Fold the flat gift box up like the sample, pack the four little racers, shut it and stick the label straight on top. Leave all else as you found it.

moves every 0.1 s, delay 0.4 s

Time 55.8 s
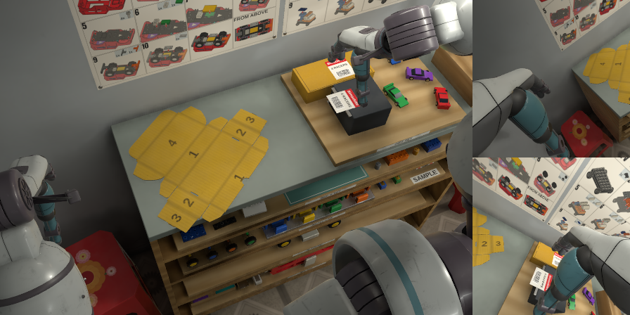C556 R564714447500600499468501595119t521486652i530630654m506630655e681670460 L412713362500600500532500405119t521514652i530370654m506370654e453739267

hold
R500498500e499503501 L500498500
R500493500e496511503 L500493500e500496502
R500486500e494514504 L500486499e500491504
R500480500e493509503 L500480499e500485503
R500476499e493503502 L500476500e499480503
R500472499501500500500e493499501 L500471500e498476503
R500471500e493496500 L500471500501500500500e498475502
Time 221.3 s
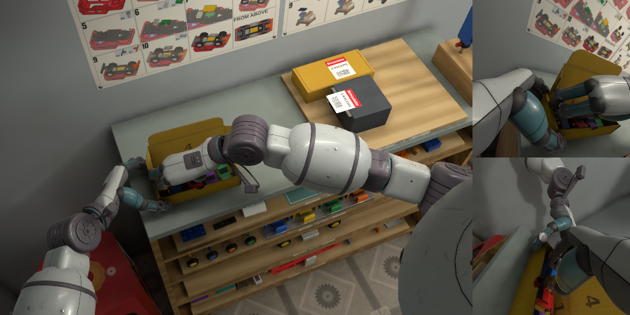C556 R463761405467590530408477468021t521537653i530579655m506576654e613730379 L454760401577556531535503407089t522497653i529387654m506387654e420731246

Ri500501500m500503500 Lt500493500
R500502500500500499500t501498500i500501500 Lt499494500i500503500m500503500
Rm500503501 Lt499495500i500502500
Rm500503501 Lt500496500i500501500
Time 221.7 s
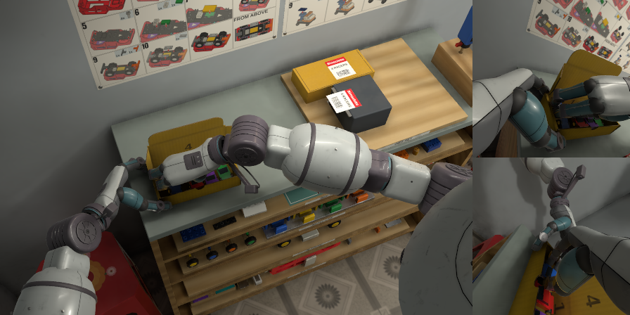C556 R463761405467589530408477468023t520535653i530581655m506577654e614731379 L454760401577556531535504407088t522496653i529388655m506387654e420731246

R499501500m500503501 Lm500502500
R499500500t500499500m500504501 Lt500497500i500501500
R500495500 Lt500497501
R500487500 Lt500498501
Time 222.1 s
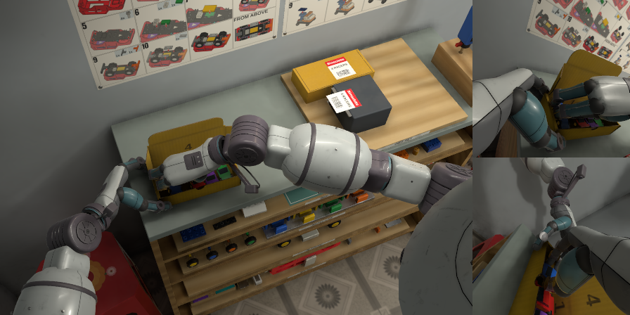C556 R463761405467590530408477468026t521534653i530582655m506578653e614731379 L454760401577556531536504407089t521497653i529388654m506387654e420731246

R501478500t500501500 Li500500501
R503473501 Lt500496500i500501500
R503477501m500499500 Lt500492500i500503500m500503500
R501488501 Lt500488500i500506500m500504500
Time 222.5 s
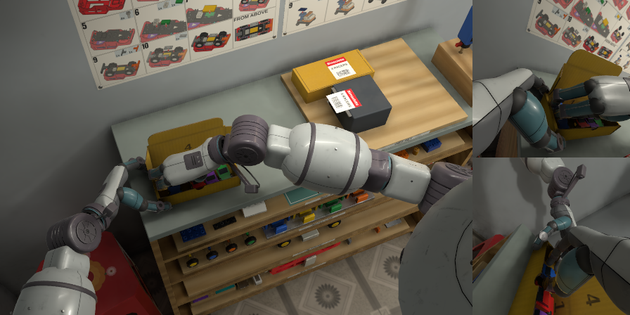C556 R463761405468590530408478468027t521533653i530582655m506580654e614730380 L454760401577556531536504407090t521498653i529387654m506387654e420731245

Lm500505500
Lt500491501i500504501m500504500
Lt500494501i500503501
R500491498497505499500t500498500i500502500m500503500 Lt500496500i500502500m501503500
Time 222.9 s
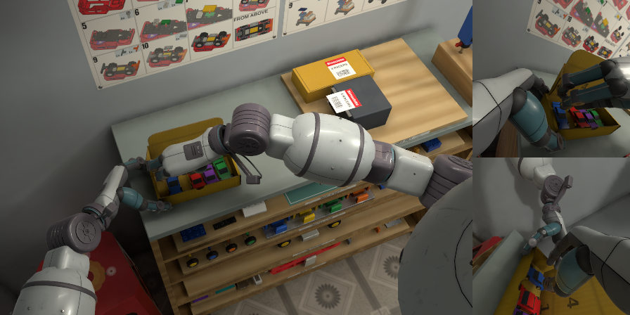C556 R464751405467590530408478468027t521534653i530582655m506582655e614727382 L454760401577556531535503407089t521497653i529387654m506387654e420731246

R499473493492513497500 Lt500494500
R494461491488520496500t500498500m500503500 Lt500491500i500505500m500504500
R487459492485525494500 Lt500491501i500504501
R480466496483527493500 Lt500493501i500503501
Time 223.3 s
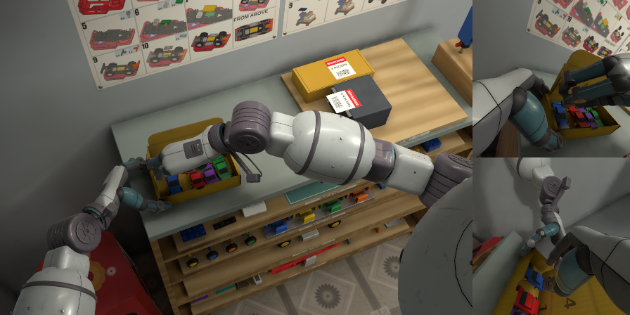C556 R464750405469590529407478470028t521534653i530582655m506581654e613727382 L454760401577556531535503407089t521497653i529388655m506387654e420731246

R475473501483528493500 Lt500495500i500502500m500503500
R473483505483528493500 Lt500493500i500503500
R472490509484527494500 Lt500490500i500505500m500505500
R472497512484527494500 Lt500490501
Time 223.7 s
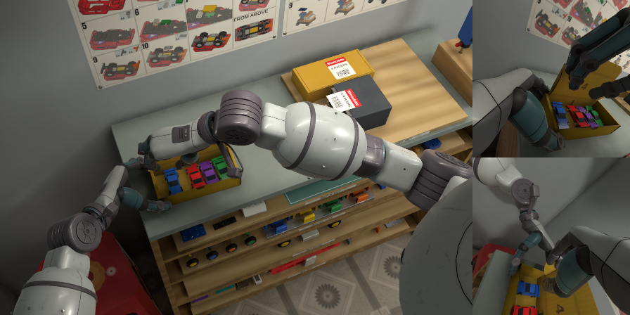C556 R461736402482596520402482501032t521532653i530584655m506584655e605725383 L454760401577556531535503407089t521497653i529387655m506387654e420731246

R473502515483528493500e458476500 Lt500492501i500504501m500504500
R476507517483528493500e468463510 Lt500494501i500503500m500503500
R481512520484527493500e477456514
R486517521484527494500e481458513 Lt500491500i500504500m500504500
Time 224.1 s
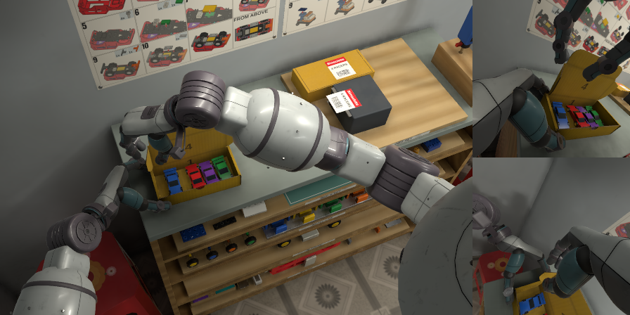C556 R450730404497600497411499546032t521532653i530584655m506584655e579719381 L454760401577556531535504407089t522496653i529388655m506387654e420731246

R491520521484528494500e483461510 Lt500489501i500505501
R496524519484527494500e486466508
R500525517485525494500e489470506 Lt500490501
R503521513489519496500e493479504 Lt500489500i500506500m501505500
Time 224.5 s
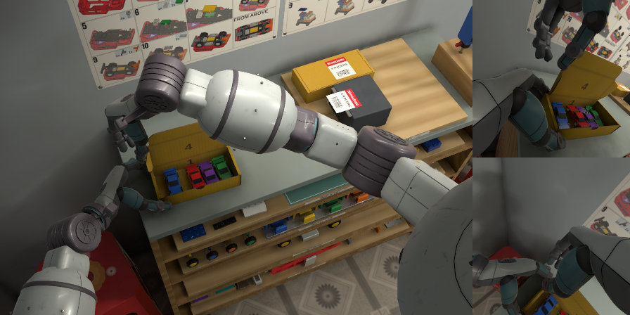C556 R441734410501596472437523574032t521532653i530584655m506584655e568702385 L454760401577556531535503406089t522497653i530388654m506387654e420731246

R502510507495510498500e498490502 Lt500485500i500509500m501507500
R501502502499503500500 Lt500484500
Lt500485500
Lt500487500i499507500m500505499
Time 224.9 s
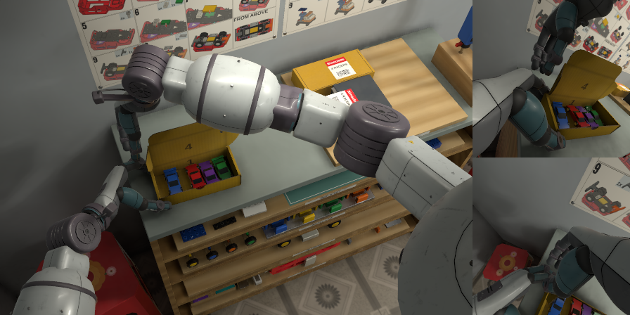C556 R440743416497589454466543584032t521532653i530584655m506584655e563692387 L454760401577556531535503406089t522496654i530388655m506387654e420731246

R502497497506500502500t500504500i500495500m500496500e512496507 Lt500489500i499506500
R508494489515500505500t500505500i500494500m500495500e532490517 Lt500490500i499505500
R514492483522500507500t500505500i500493500m500495500 Lt500491500i500504500m500504500
R520493484525500509500t500504500i500493500m500495500 Lt500492500i500503500m500503500
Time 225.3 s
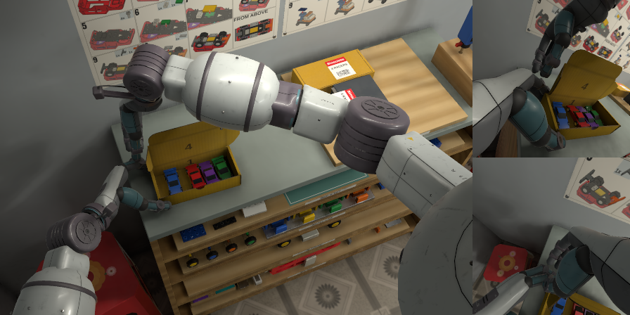C556 R441744417495587452470545584032t521532653i530584655m506584655e563690388 L454760401577556531535503406088t522496653i530388655m506388655e420731246

R522496487524500509500t500504500i500493500m500495500 Lt500493500i500502500
R521499493517500506500t500504500i500493499m500495500 Lt500495500m500502500
R518501498509500503500t500504500i500493499m500495500e522501505 Lt500496500i500501500
R514501504t500504500i500494500m500495500e515498504
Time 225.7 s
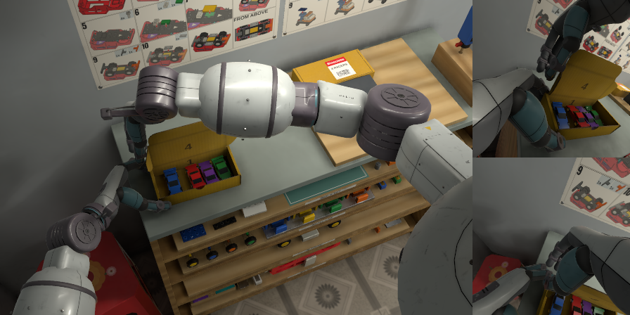C556 R444742413488596473468522592021t521537653i530577655m506579655e573687393 L454760401577556531535503406088t522497653i529388654m506388654e420731246

R511500507t499499500i500495500m500495500 Lt500497500
R506501506i499501500m500495500 Li500501500m500502500
R502500505m500495500
Rt499503499i500497499m500500499 Lt499498500
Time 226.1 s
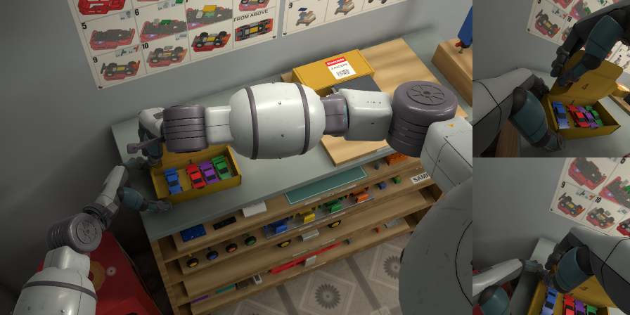C556 R453741412480598494467499594008t522542653i530569655m506572655e589689398 L454760401577556531535504407090t522497653i530387654m506387654e421731246

Rt500507499i500493499m500500499
Rt500508498i500493498m500500499 Lt499498501i500500501
hold
Rt500506499i500495499m500498500
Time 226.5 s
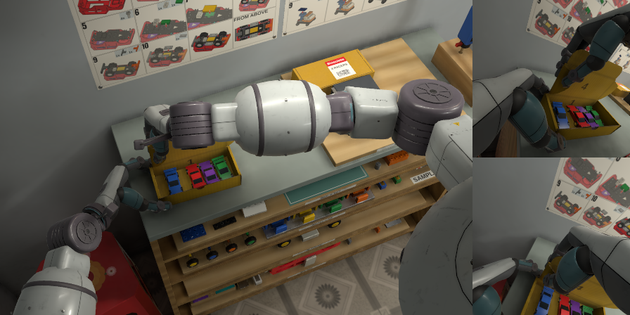C556 R454742414480598494467499594008t522539653i530569655m506567655e590689398 L454760401577556531535504407090t522497653i530387654m506387654e421731246

Ri500495499 Lt500494500i500503500
Lt500489500i500505500m500504500
Rt501506499i499494498 Lt500485500i500508500m500506500
Rt501504499i499496499
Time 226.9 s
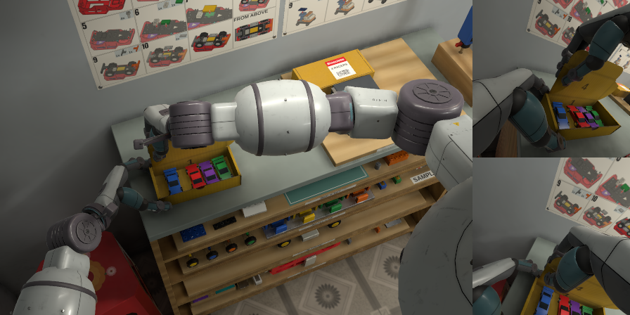C556 R454742414480598494467499594002t521544653i530565655m506567654e590689398 L454760401577556531535503407091t522498653i530387655m506387654e420731246

Rt500501500i500499500 Lt500488501i500506501m500505500
R500500500t500499500i501501500m500501500 Lt500491501i500504500m500504500
Lt500492501
Rt500499500i500501500m500502500 Li500503500
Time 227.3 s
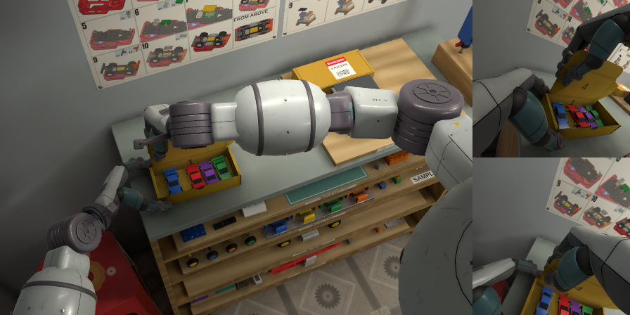C556 R454742414480598494467499594001t521544653i530564655m506566654e590689398 L454760401577556531535503407088t522496653i530388655m506388654e420731246

Ri500501500m500502500 Lt500491500i500504500
Rt500497499i500505500m500504500 Lt500490500
Rt500493499i500510499m500508500 Li500505501
R500500500t500488499i499514498m500511500
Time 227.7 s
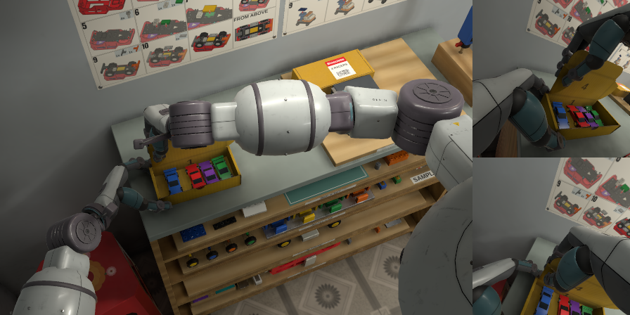C556 R454742414480598494467499594005t521542654i531566655m506567654e590689398 L454760401577556531535503406089t522497653i530388655m506388654e420731246

Rt500485499i499515499m500513500 Lt500492501i500504501
Rt499484499i500513500m500512500 Li500504500
Rt499484499i500511501m500512500
Rt500492501i500509501m500510501 Lt500489500i500506500m500505500
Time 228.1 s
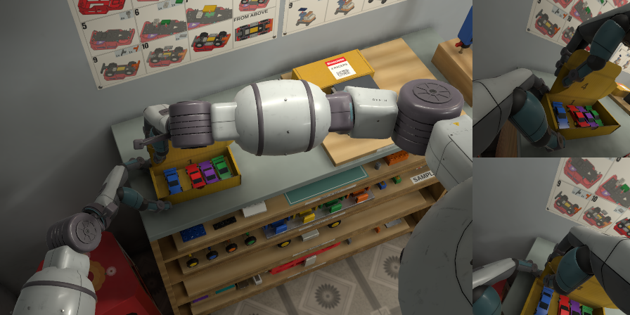C556 R454742414480598494467499594020t522535653i530575654m506575654e590689398 L454760401577556531535503406088t522496653i530388655m506387654e420731246

Rt500499501 Lt500487500i500507500
Ri500503500
Rm500501500
R500499500 Lt500490501i500505501
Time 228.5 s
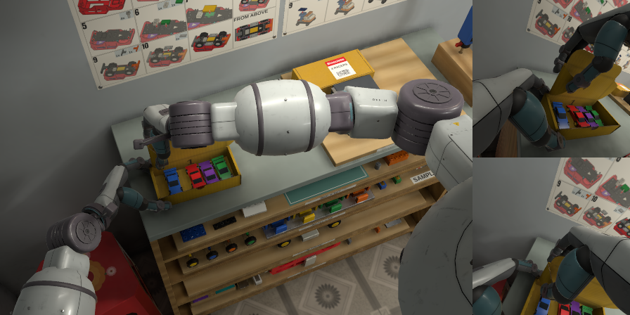C556 R454742414480598494467499594050t521518652i530589654m506589654e590689398 L454760401577556531535503406089t522497653i530388655m506387654e420731246

Rt500502501 Lt500491501m500504500
R505499502500500501500 Lt500492501i500504501
R526500509498500506500t500502500 Lt500490500i500505500
R548501517496500512500e567514504 Lt500486500i500508500m500506500
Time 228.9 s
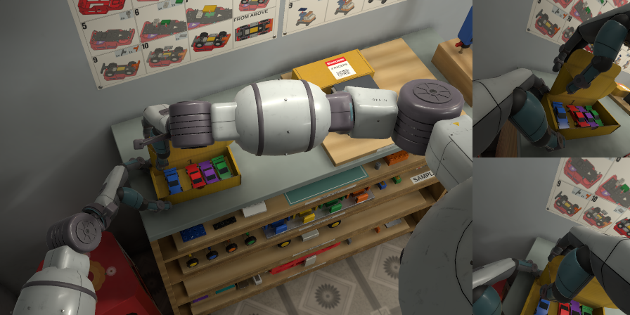C556 R454741414480598494467499594055t521518653i530593655m506593655e590689398 L454760401577556531535503406088t522496653i530388655m506387654e420731246

R560502523495500515500e581515501 Lt500484500i500509500
R560501524495500515500e580514495 Lt500485500
R557502523495500514500t500501500e577514490 Lt500487500i500507500
R556502522495500514500t500502500e574511485 Lt500488500i500506500
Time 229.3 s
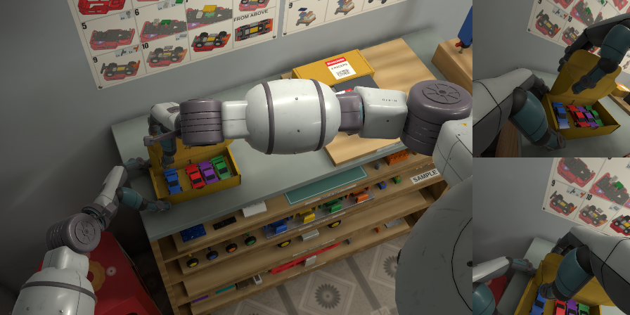C556 R460741416475597492467499594053t521520654i530593655m506593655e595690399 L454760401577556531535503406088t522496653i530388655m506387655e420731246

R557503522494500514500e571508482 Lt500489500m500505499
R555501525495499513500e563504481 Lt500491501i500505501m500504500
R543505527496499509500e544501485 Lt500492501i500504501
R526505529497500505500e522495493 Lt499493500i500503500m500503500
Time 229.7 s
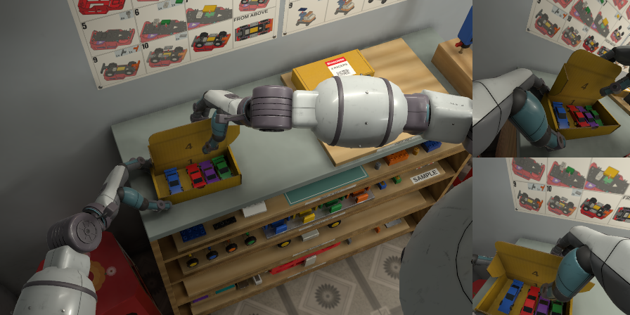C556 R486742426454588485467499595052t521521653i530593655m506593655e635697396 L454760401577556531535503407088t522496653i530388655m506388655e420731246

R506506528493500500500e497489505 Lt500491500i500504500m500504500
R491507525488500497500e479486513 Lt500487500i500507500m500505499
R479504515488500496500e469489515
R476503505491500497500e470495511 Lt500490501i500505501m500505500
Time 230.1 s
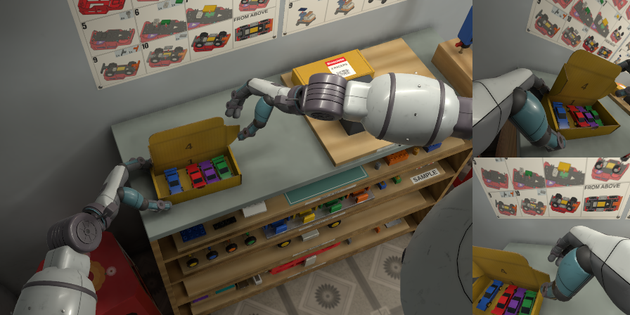C556 R504742437443579480467500594051t522522653i530593655m506593655e654697391 L454760401577556531535504407089t522497653i530388655m506387655e420731246

R485502499 Lt500491500m500504500
R495500499 Lt499493500i500503500m500503500
Lt500492500i500504500m500504500
Lt500491501i500505500
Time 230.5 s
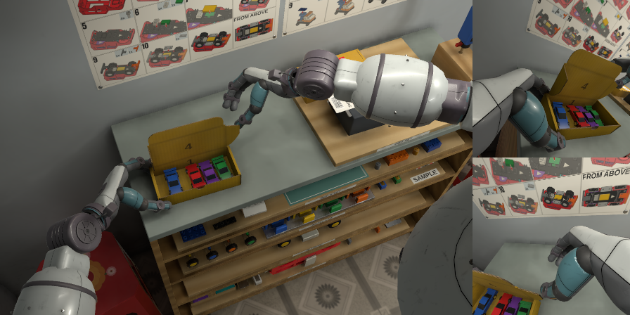C556 R497744443446578468467516593051t522522653i530593655m506593655e644693396 L454760401577556531535503406088t522496653i530388655m506388654e420731246

R502500499t500502500i500498500m500497500 Lt500492501i500504501
R507500493t500505500i500495500m500495500 Lt500493501i500503501m500503500
R512500486501500500500i500495500m500495500 Li500503500
R512501481502500500500t500504500i500495500m500495500 Lt499489500i500505500m500504500
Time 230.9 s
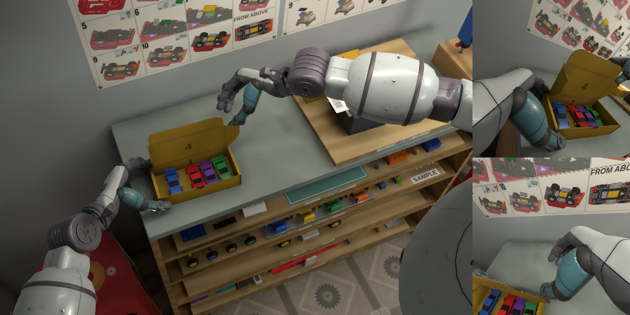C556 R496744443446578467467517593051t522522653i530593655m506593655e642693396 L454760401577556531535503407089t522497653i530388655m506387654e420731246

R509501479503500501500t500504500i500495500m500495500 Lt500485500i500508500m500506499
R504502478504500502500t500504500i500495500m500495500
R500502479504500502500t499503500i500495500m500495500e509506495 Lt501487500i500507500
R496501481504499501500t499503500i500495500m500495500 Lt500489500i500506500m500505500
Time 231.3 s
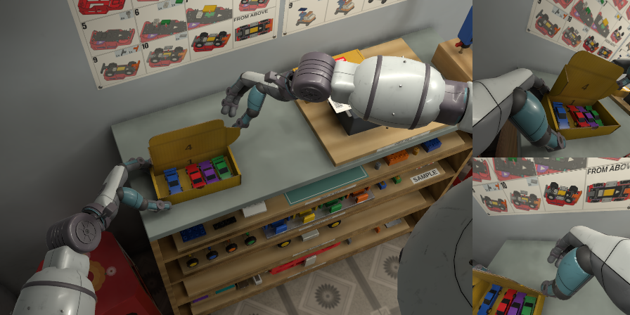C556 R500744439446578469468515593040t522527653i530588655m506588655e648694394 L454760401577556531535503407089t522497653i530388655m506387654e420731246

R493499483504499501500t499503500i500495500m500495500 Lt500490500i500504500m500504500
R490497487504500501500t500502501i500495500m500494500 Lt501492501i500503501
R487495491504500501500t501502501i500495500m500494500 Lt501493501i500502500m500503500
R485492495505500500500t501502501i500495500m500494500 Lt501495501i499501500m500502500
